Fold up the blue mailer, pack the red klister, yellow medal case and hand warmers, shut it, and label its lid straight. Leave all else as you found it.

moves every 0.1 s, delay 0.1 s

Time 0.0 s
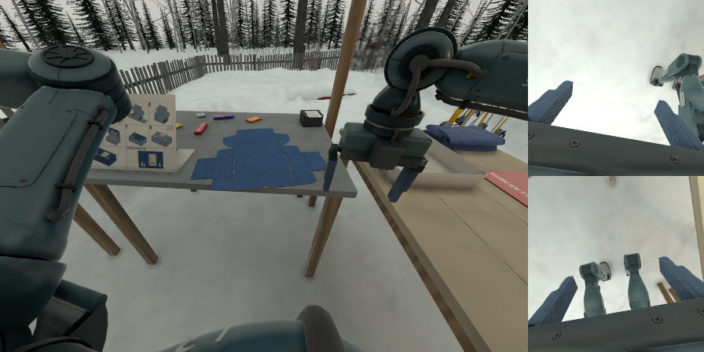C538 R547561315500600500597500475110e608516274 L367561292500600501597500476110e437514320 E514537

hold
R500497500 L500497500
R500490500e500491500 L500490500e500491500
R500482500e500482500 L500483500e500482500
R500479500e500478500 L500480500e500478500
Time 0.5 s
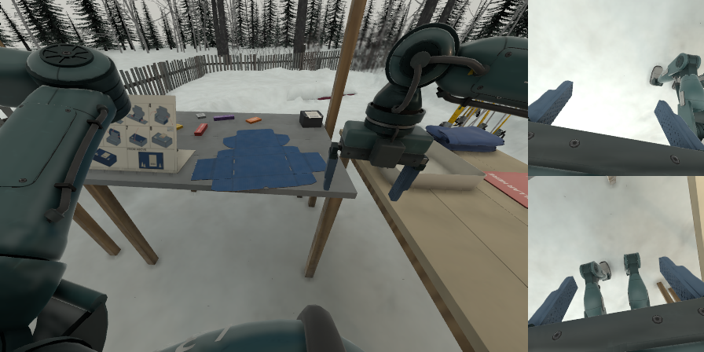C538 R547560315500600500597500475110e608517274 L367560292500600501597500476110e437515320 E514537

R500483500e500482500 L500483500e500482500
R500490500e500489500 L500490500e500489500
hold
hold
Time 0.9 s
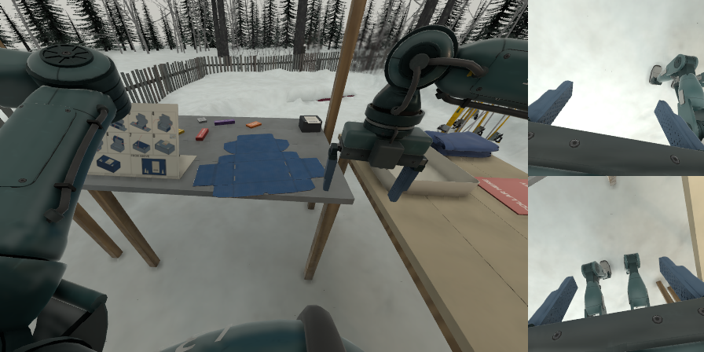C538 R547560315500600500597500475110e608516274 L367561292500600501597500476110e437514320 E514537

hold
L500499500
R500500500
hold
L500499499499500501500
L499499498
